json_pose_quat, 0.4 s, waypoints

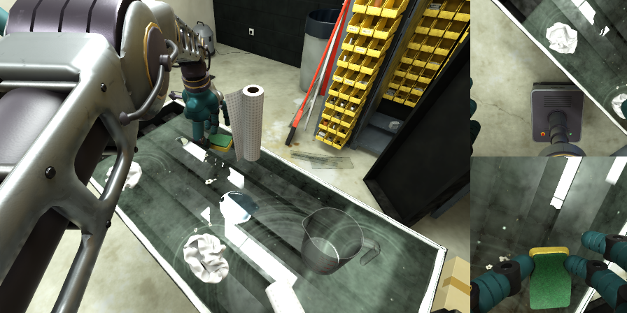R 962 -267 946, 10 -4 -99, 92 -38 10, 43, tips 0 -36 232, 37 57 234, 0 35 236, -37 98 234. L 730 91 1329, 0 0 -100, 0 -100 0, 202, tips 0 120 232, 37 -117 234, 0 -117 234, -37 -117 234. Camera 284 -354 1537, 69 -1 -73, -5 -100 -4
{"right": {"position": [0.962, -0.267, 0.946], "rotation": [0.044, 0.829, 0.556, 0.028], "gripper": 0.043, "thumb": [0.000, -0.036, 0.232], "index": [0.037, 0.057, 0.234], "middle": [0.000, 0.035, 0.236], "ring": [-0.037, 0.098, 0.234]}, "left": {"position": [0.730, 0.091, 1.329], "rotation": [0.001, -1.000, 0.000, 0.001], "gripper": 0.202, "thumb": [0.000, 0.120, 0.232], "index": [0.037, -0.117, 0.234], "middle": [0.000, -0.117, 0.234], "ring": [-0.037, -0.117, 0.234]}}

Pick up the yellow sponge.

{"right": {"position": [0.932, -0.255, 0.971], "rotation": [0.043, 0.836, 0.547, 0.028], "gripper": 0.028, "thumb": [0.000, -0.034, 0.232], "index": [0.037, 0.057, 0.235], "middle": [0.000, 0.031, 0.235]}, "left": {"rotation": [0.000, -1.000, 0.000, 0.001]}}
